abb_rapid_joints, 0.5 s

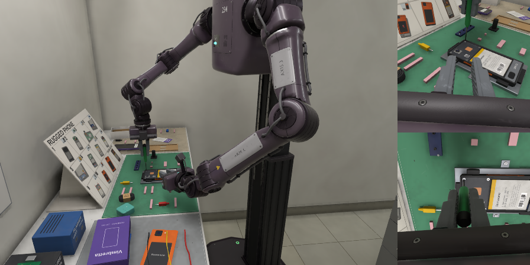R joints 43 41 -74 90 -71 -34 45, 405 -179 102, 0 0 -100, -99 12 0, 14. L joints 7 36 -62 76 -12 34 -166, 354 6 90, 31 -93 -21, -95 -31 0, 20. Torso joints 935. Base. Camera 504 862 562, -30 -89 -34, -95 32 0
T_ROB_R: MoveAbsJ [42.8,40.7,-73.7,90.0,-71.0,-34.1,45.0], vmax, fine, tool0;
T_ROB_R: g_MoveTo 13.8;
T_ROB_L: MoveAbsJ [7.0,36.1,-62.2,75.9,-11.9,34.5,-165.7], vmax, fine, tool0;
T_ROB_L: g_MoveTo 19.9;
Set_torso [935.4];
Set_base [0.0,0.0,0.0];

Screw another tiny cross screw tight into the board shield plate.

T_ROB_R: MoveAbsJ [35.3,39.2,-63.5,89.8,-74.1,-39.6,101.9], vmax, fine, tool0;
T_ROB_R: g_MoveTo 0.0;
T_ROB_L: MoveAbsJ [7.0,36.2,-62.2,76.1,-11.9,34.3,-165.6], vmax, fine, tool0;
